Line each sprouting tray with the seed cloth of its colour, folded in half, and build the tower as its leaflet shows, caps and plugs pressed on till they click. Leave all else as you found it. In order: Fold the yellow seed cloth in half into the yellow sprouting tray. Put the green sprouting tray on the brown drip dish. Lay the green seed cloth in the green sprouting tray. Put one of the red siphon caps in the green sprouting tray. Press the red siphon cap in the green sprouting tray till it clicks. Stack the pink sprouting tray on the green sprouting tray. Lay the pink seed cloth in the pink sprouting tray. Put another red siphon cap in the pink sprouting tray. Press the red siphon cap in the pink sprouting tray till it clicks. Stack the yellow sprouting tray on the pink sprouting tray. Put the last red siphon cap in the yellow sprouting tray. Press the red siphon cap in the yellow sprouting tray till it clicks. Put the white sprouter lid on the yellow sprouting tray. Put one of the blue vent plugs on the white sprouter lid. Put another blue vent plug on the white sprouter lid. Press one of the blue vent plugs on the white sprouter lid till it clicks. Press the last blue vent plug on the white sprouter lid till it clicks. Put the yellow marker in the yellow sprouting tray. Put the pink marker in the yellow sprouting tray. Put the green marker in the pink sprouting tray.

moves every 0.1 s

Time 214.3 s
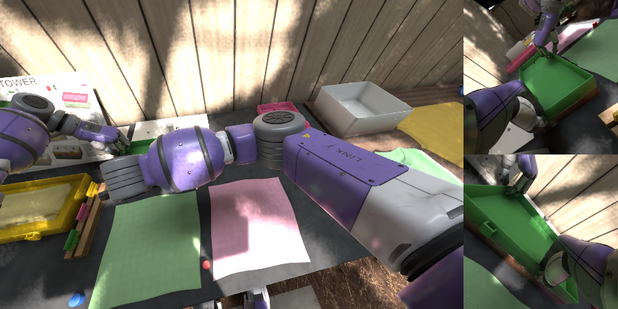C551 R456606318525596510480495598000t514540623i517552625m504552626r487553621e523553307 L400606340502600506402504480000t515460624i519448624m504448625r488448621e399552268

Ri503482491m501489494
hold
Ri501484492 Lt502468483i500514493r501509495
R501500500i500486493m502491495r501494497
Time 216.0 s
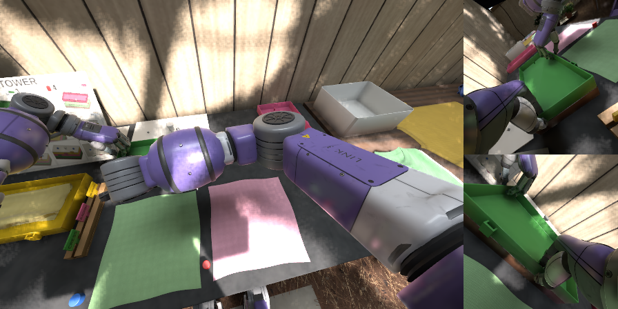C551 R456606318525596510480495598003t514537624i519555625m502555626r487556622e523554307 L400606339502600506402504480003t515463624i517445624m504445625r488445622e399552268

Rt500490501i501512500m499511500r500507500 Lt500511499i500488500m500488500r500489500
Rt501485500i501516500m501514499r500512500 Lt500515500i502483501m500485500r500483500
Rt501488500i502513500m501513499r500508500 Li502487501m500488500r499487500
Ri501508500m502508500r500510500 Li503492501r499492500
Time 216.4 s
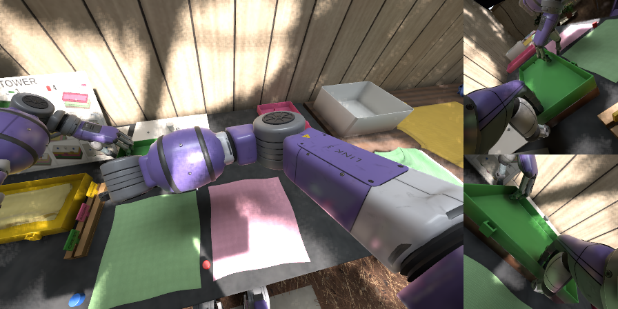C551 R456606318525596510480495598032t515523624i520570625m503570625r487567622e523554307 L400606339502600506402504480033t515478624i518429625m504430625r488429622e399552268

Lt500502500i503498500
Rr500505500 Lr500499500
hold
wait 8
R499500499 L499500500
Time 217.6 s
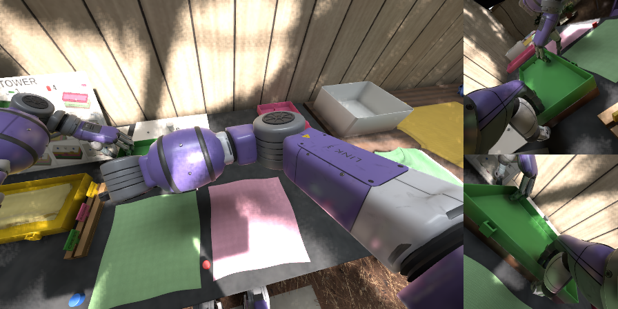C551 R456606318525596510480495598036t515521624i521572625m503572625r487573622e523554307 L400606339502600506402504480035t515479624i521428625m504428625r488427622e399552268

hold
R499500500
L500499500
hold
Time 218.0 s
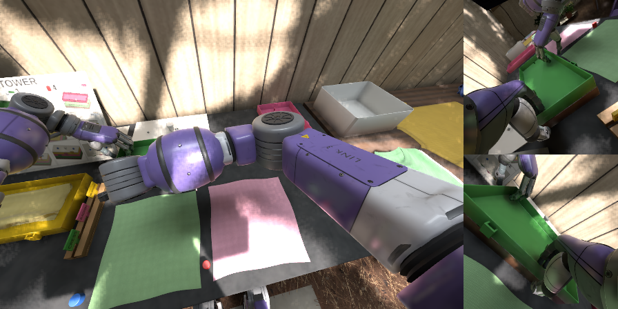C551 R456606318525596510480495598036t515521624i521572625m503572625r487573622e522554307 L400606339502600506402504480035t515479624i521428625m504428625r488427622e399552268

hold
R500494500 L500494500
R500488500 L500488500
R500484500 L500484500
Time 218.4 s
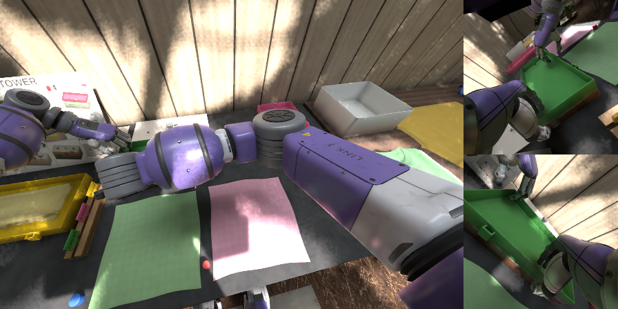C551 R456604318524596510480495598036t515521624i521572625m503572625r487573622e522553307 L400603339502600506402504480035t515479624i521428625m504428625r488427622e398551267

R500484500 L500484500
R500484500 L500484500
R500484500 L500485500
R500485500 L500484500
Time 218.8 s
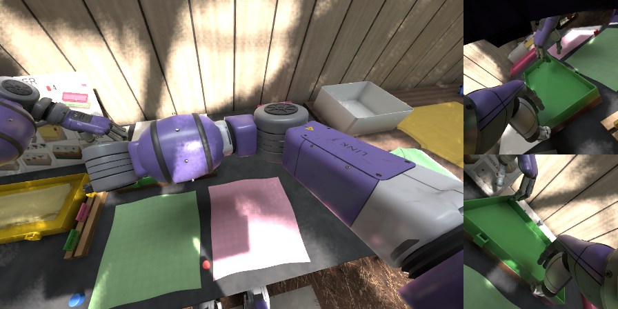C551 R456596318524596510480495598036t515521624i521572625m503572625r487573622e522550308 L400595339502600506402504480035t515479624i521428625m504428625r488427622e397549267

R500485500e499490503 L500485500
R500490500 L500490500
hold
hold
hold
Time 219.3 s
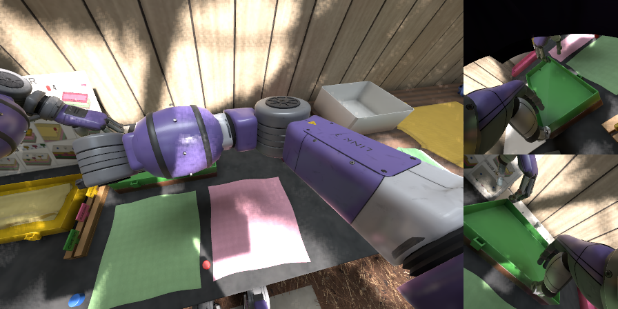C551 R456592318524596510480495598036t515521624i521572625m503572625r487573622e522547309 L400592339502600506402504480035t515479624i521428625m504428625r488427622e396547266

B498502500
B490507500
B479514500
B468521500
